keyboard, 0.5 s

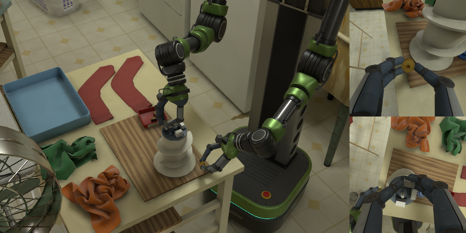R -34 1083 1092, -30 93 -22, -74 -8 67, 13, tips 0 -16 145, 12 9 144, -12 19 147. L 101 1244 1044, -75 64 -17, -22 0 98, 18, tips 0 20 145, 12 -16 147, -12 -13 146. Base. Camera 1309, 0 70 72, 100 0 0

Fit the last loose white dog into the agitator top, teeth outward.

R> d1 f6 s1 x13 L> x15
